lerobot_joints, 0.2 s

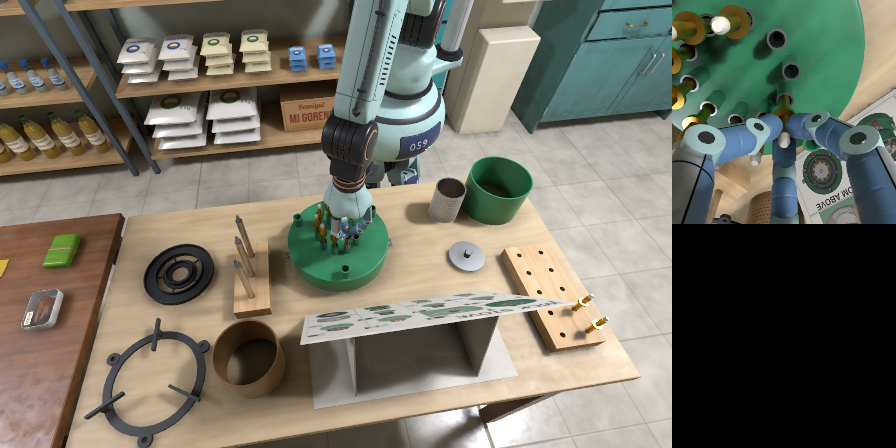R joints 52 34 114 6 30 -52, 274 -361 147, -1 0 -100, 99 -10 0, 4, tips 0 -10 146, 9 5 146, -8 5 146. Torso joints 317. Base. Camera 654 -610 766, -52 30 -80, 52 86 -1
{"j1.pos": 51.9, "j2.pos": 34.3, "j3.pos": 113.6, "j4.pos": 6.4, "j5.pos": 29.6, "j6.pos": -51.5, "grip.pos": 3, "thumb_x.pos": 0.0, "thumb_y.pos": -10.1, "thumb_z.pos": 145.8, "index_x.pos": 9.2, "index_y.pos": 5.0, "index_z.pos": 146.0, "middle_x.pos": -7.7, "middle_y.pos": 4.7, "middle_z.pos": 146.2, "t1.pos": 317.0, "forward.pos": 0.0, "left.pos": 0.0, "turn_left.pos": 0.0}

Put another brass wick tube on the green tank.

{"j1.pos": 51.8, "j2.pos": 34.5, "j3.pos": 113.6, "j4.pos": 6.4, "j5.pos": 29.2, "j6.pos": -51.6, "grip.pos": 2, "thumb_x.pos": 0.0, "thumb_y.pos": 4.8, "thumb_z.pos": 137.9, "index_x.pos": -10.0, "index_y.pos": -5.9, "index_z.pos": 132.8, "middle_x.pos": 11.9, "middle_y.pos": -5.6, "middle_z.pos": 132.4, "t1.pos": 317.0, "forward.pos": -0.3, "left.pos": -0.1, "turn_left.pos": 0.0}
